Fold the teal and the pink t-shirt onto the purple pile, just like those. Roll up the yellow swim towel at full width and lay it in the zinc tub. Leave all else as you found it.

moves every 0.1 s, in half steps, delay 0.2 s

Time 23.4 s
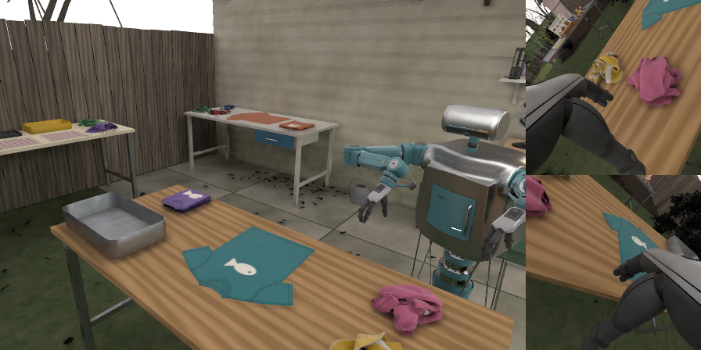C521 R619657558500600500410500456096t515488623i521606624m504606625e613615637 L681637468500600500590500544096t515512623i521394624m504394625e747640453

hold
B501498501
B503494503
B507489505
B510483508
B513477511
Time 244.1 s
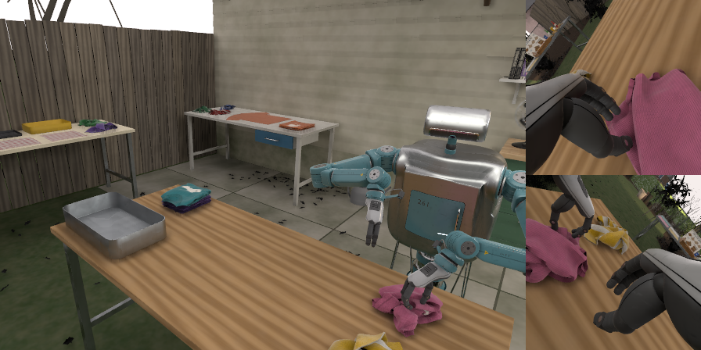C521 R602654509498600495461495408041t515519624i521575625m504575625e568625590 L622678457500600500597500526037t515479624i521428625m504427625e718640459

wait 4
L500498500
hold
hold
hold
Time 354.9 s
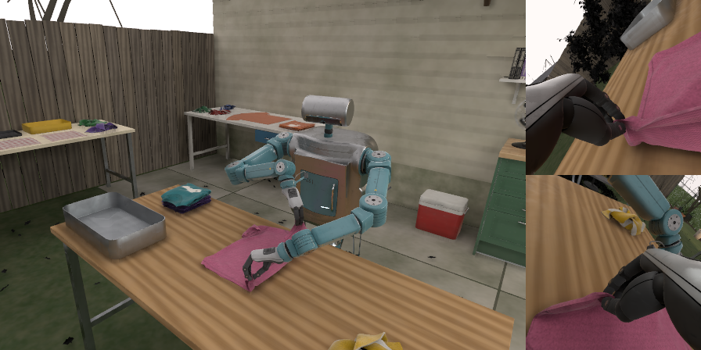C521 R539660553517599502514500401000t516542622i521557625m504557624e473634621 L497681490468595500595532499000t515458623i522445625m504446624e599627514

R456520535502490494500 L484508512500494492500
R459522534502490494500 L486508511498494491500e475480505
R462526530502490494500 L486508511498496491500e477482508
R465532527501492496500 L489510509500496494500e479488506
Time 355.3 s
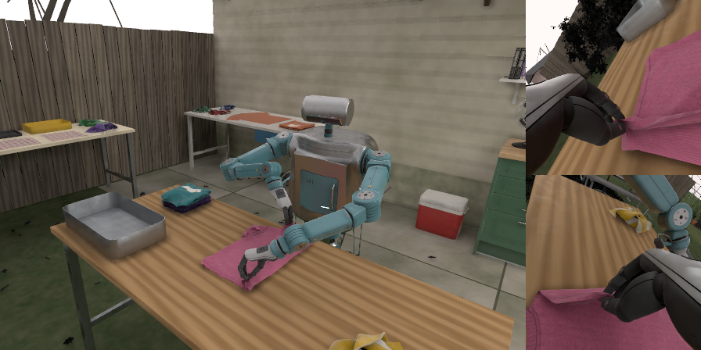C521 R530664561521598504522500402000t516542622i521557625m504557624e467635635 L494683493474597499597526503000t515458623i522445625m504446624e594623516

R467538526501494496500 L489510509502496494500
R468542524503492497500 L490510505500496494500
R473542521503494497500 L492508506499496496500
R478540518501496498500 L494510505501496496500
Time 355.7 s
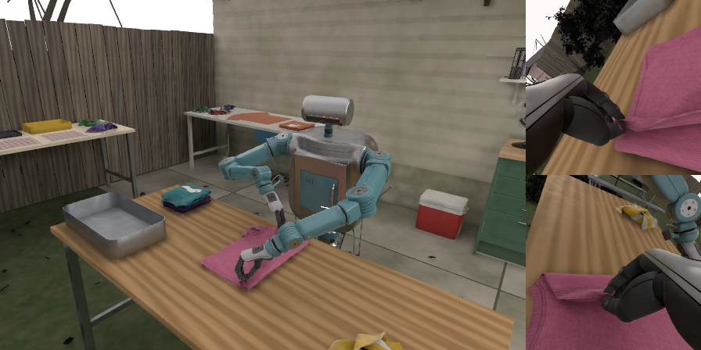C521 R523672567523597507528500404000t516542622i521557625m504557624e465638646 L491685495479598499598521506000t515458623i522445625m504446624e589622518

R486530512501498498500 L496508505
R489520507501498498500 L497506503
R493510502
R498504501
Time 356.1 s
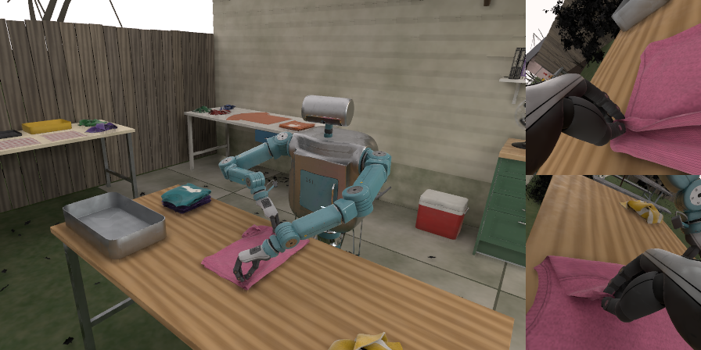C521 R519678569525597508530500405000t516542622i521557625m504557624e464639651 L491686496481598499598519508000t515458623i522445625m504446624e588622519

hold
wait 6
R500504500 L500502500
R502508501 L500502500499500498500
R501514502 L499504502
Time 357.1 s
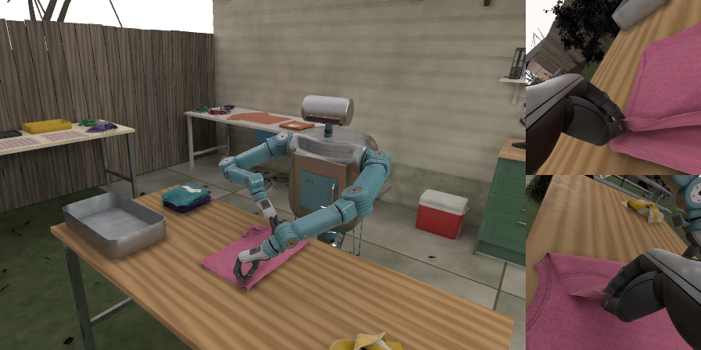C521 R519679570525597508530500405000t516542622i521557625m504557624e464640652 L491686496481598499598519508000t515458623i522445625m504446624e588622519

R499518502 L498504501501500496500
R499522502 L499506502501500496500
R499524502 L499506502499500496500
R501522502 L500506500499500496500
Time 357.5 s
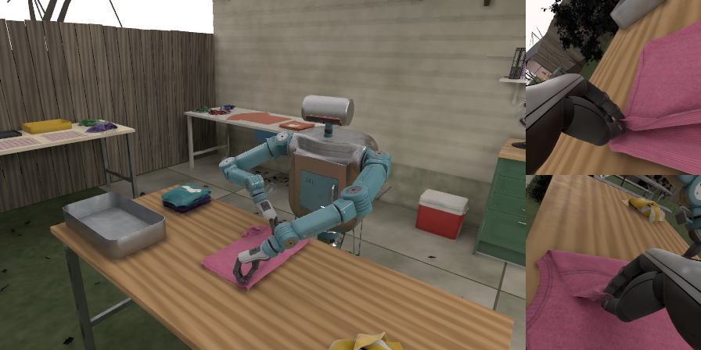C521 R519682570525597508530500405000t516542622i521557625m504557624e465641653 L490687496483599499598517508000t515458623i522445625m504446624e586622520

R499520502 L498506499
R499514502 L498504499501500498500
R499510502 L500502500501500498500
hold
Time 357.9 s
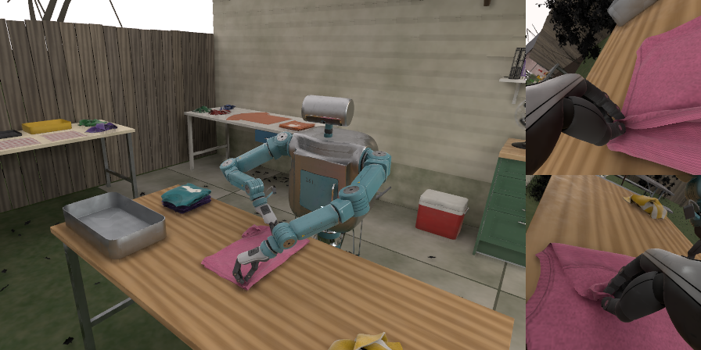C521 R519687570525597508530500405000t516542622i521557625m504557624e466643654 L490688496485599499599515508000t515458623i522445625m504446624e585623521

R500502500
hold
hold
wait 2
L499502502
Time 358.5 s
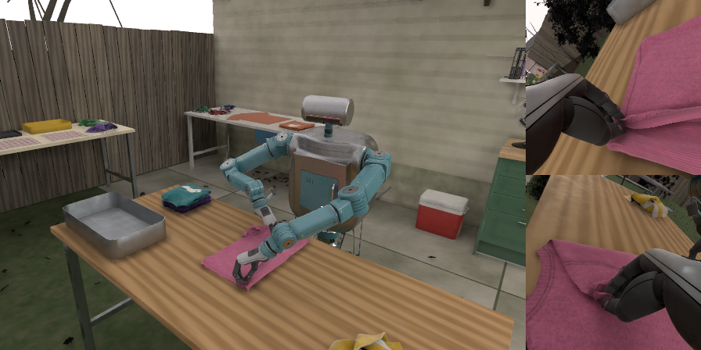C521 R519688570525597508530500405000t516542622i521557625m504557624e466643654 L490689496486599499599514508000t515458623i522445625m504446624e585623521

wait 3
R494500507
R488498511 L498500501
R483498514 L497500503
R483500514 L497500503
R491500510 L495500503t501494498i499506498m500501500
